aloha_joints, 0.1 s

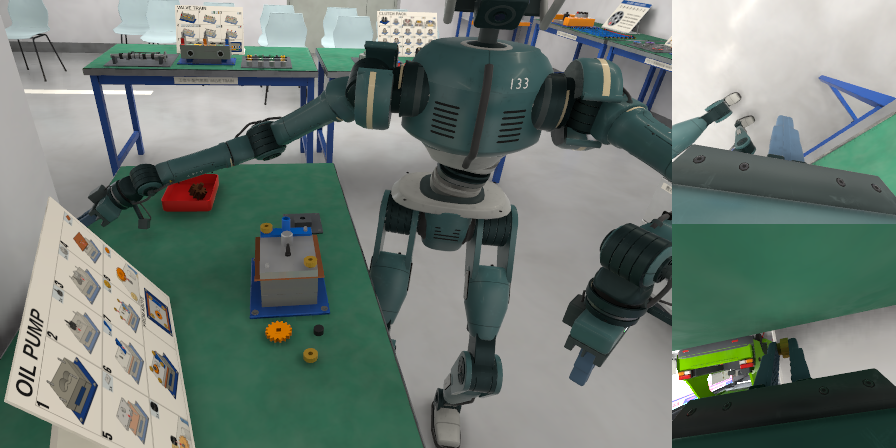R joints 158 128 -139 54 -159 29 40, 219 -890 31, 27 -79 -55, 95 33 -1, 15. L joints 81 30 -83 79 81 -90 102, 540 154 128, 1 0 -100, 80 -60 1, 0. Torso joints 385. Base. Camera 1044 -135 638, -84 -13 -52, -18 98 4
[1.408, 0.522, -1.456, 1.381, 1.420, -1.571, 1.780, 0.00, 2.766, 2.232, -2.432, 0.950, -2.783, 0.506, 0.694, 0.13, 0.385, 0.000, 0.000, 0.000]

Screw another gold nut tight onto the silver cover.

[1.408, 0.523, -1.456, 1.381, 1.420, -1.571, 1.780, 0.00, 2.593, 2.275, -2.352, 1.133, -2.694, 0.557, 0.663, 0.00, 0.385, 0.000, 0.000, 0.000]
